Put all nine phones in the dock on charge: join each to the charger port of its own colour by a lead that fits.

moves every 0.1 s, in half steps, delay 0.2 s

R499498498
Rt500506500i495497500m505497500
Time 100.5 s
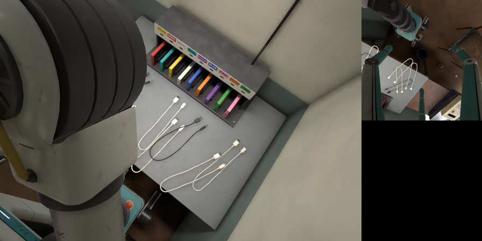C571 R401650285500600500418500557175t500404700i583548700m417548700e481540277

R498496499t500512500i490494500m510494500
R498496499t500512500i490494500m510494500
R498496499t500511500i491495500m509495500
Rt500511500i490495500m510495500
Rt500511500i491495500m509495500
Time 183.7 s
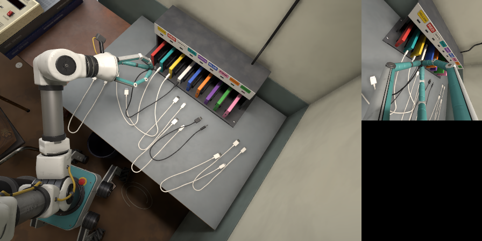C571 R490670352569561540570460440006t500491699i508504698m492505699e426675250

R591436405498466501500e592492417
R593444404498468501500e596486409
R595452403498468501500e595476399
R597462403498468501500
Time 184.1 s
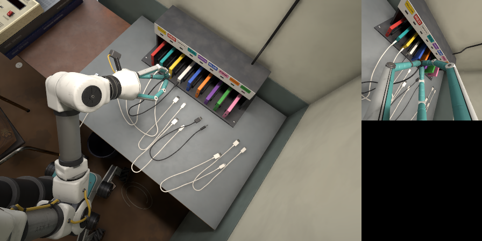C571 R505660337559562551580461455006t500491699i507504698m491505699e440674236

R595480403499472502500i498497499m506493497
R593500406500478500500
R581534416
R570566427500494500500
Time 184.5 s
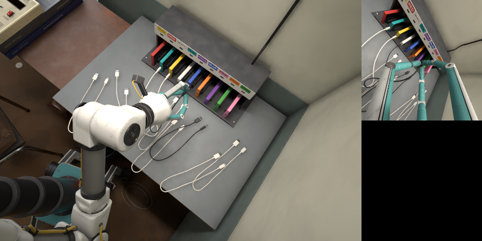C571 R520657323550563559587461469006t500490699i508504698m491505699e451670218

R551596447
R536616466t499507497i498498499
R517626493
R501628518e444510500
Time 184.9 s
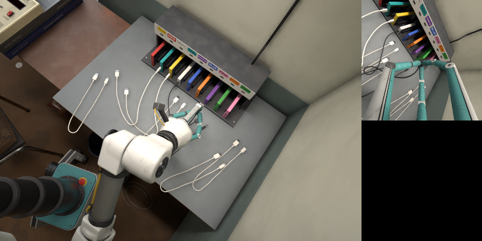C571 R529668314548563561588462471006t500490699i508503698m491505699e447668208

R487620548
R477606569
R471584577
R471560573
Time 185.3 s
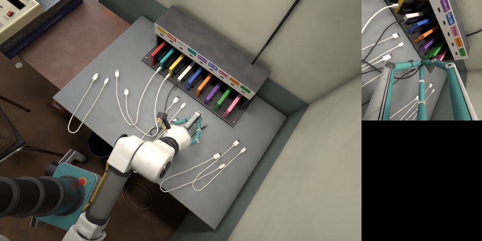C571 R529690318548563561588461471006t500491698i508504698m491505699e436670209

R478538554
R485522536
hold
hold
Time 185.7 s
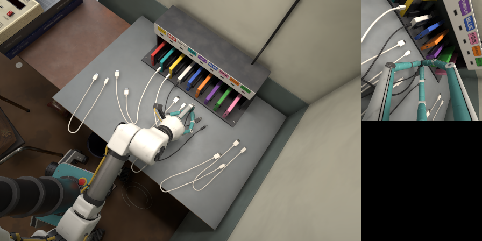C571 R526698328548563560587461471006t500491698i508504698m491505699e432673218

hold
hold
hold
Rm507493496
hold
